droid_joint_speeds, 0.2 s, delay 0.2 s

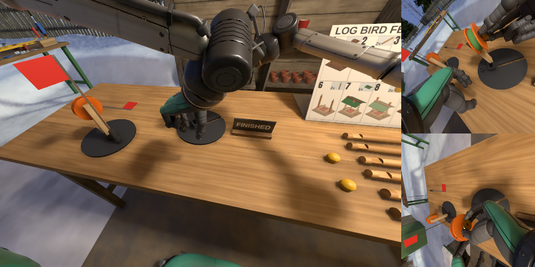R joints 110 21 -86 64 139 -68 70, 587 91 180, -58 81 -10, 51 26 -82, 19, tips 14 30 124, 22 64 125, 7 64 124, -10 43 56, -22 42 51. L joints 151 26 -115 121 99 -98 139, 449 103 115, 0 0 -100, -55 -84 0, 39, tips 15 -20 125, 24 -73 125, 6 -73 126, -10 -40 66, -22 -39 59. Torso joints 125. Base. Head 11 30. Camera 216 18 356, 67 17 -72, 19 -98 -6

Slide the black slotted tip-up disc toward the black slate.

[0.00, 0.00, 0.00, 0.01, 0.00, 0.00, 0.00, 0.96, 0.000, 0.000, 0.000, 0.000, 0.000, 0.000, 0.000, 0.000, 0.000, 0.000, 0.000, 0.000, 0.000, 0.000, 0.000, 0.00, 0.00, 0.00, 0.01, 0.00, 0.00, 0.01, 0.60, 0.000, 0.000, 0.000, 0.000, 0.000, 0.000, 0.000, 0.000, 0.000, 0.000, 0.000, 0.000, 0.000, 0.000, 0.000, 0.000, 0.000, 0.000, 0.00, 0.00, 0.00]
